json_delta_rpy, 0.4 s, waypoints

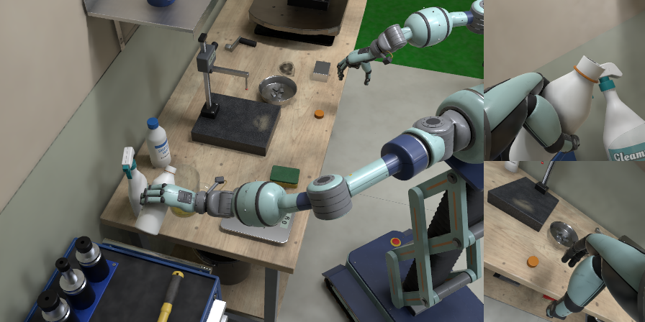R 533 103 168, 0 0 -100, 77 64 0, 74, tips 15 2 125, 24 91 125, 7 91 125, -10 40 66. L 374 928 186, 57 60 -56, -16 -60 -79, 43, tips 17 -12 123, 20 -69 124, 4 -72 125, -13 -78 122. Camera -519 1076 1362, 58 -28 -76, -46 -89 -2

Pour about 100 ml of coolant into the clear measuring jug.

{"right": {"position": {"x": 0.2, "y": 0.0, "z": -0.1}, "thumb": {"thumb_x": 0.1, "thumb_y": 0.0, "thumb_z": 0.0}, "index": {"index_x": 0.0, "index_y": 0.2, "index_z": 0.0}, "middle": {"middle_x": -0.1, "middle_y": 0.0, "middle_z": 0.0}, "ring": {"ring_x": 0.0, "ring_y": 0.1, "ring_z": -0.3}}, "left": {"position": {"x": 8.7, "y": -15.8, "z": 30.0}, "rotation": {"roll": -14.1, "pitch": -10.0, "yaw": 1.2}, "grip": 0.31, "thumb": {"thumb_x": 1.6, "thumb_y": -41.0, "thumb_z": -10.5}, "index": {"index_x": -0.2, "index_y": 25.6, "index_z": -7.7}, "middle": {"middle_x": 0.1, "middle_y": 13.6, "middle_z": -4.4}, "ring": {"ring_x": 0.4, "ring_y": 5.4, "ring_z": -0.6}}}
